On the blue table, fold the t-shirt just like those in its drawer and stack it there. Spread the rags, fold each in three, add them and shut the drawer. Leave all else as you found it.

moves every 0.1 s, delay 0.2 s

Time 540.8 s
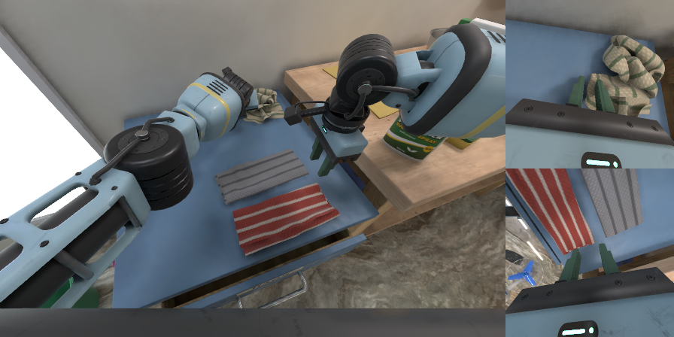C551 R545589321499600505478495597035e616537288 L498610405502574567599488510020e472556296 E500552

hold
L500500500500500500486
hold
hold
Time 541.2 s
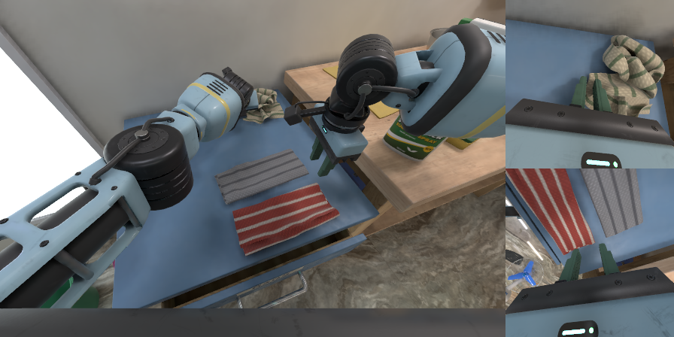C551 R545589321499600505478495597035e616537288 L498610405502574567599488510001e472556296 E500552

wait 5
L500495499e479495508
L499492496500499499500e461491513
L495493494499498498500e463491512
L496490492498497497500
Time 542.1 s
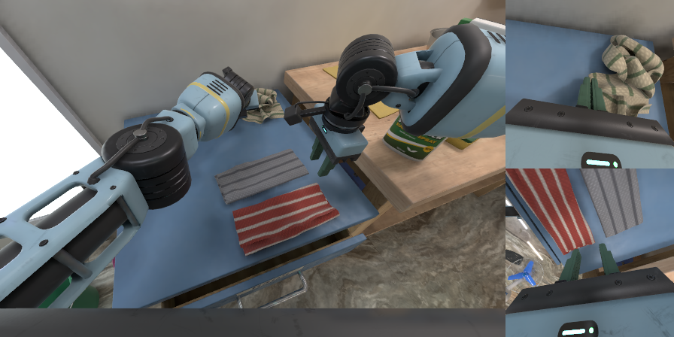C551 R544589321499600505478495597035e616537288 L498608405502574567599488510001e464555299 E500552

L494484489498496496500
L492482485498493493500
L489487483497490490500
L489490483496489488500
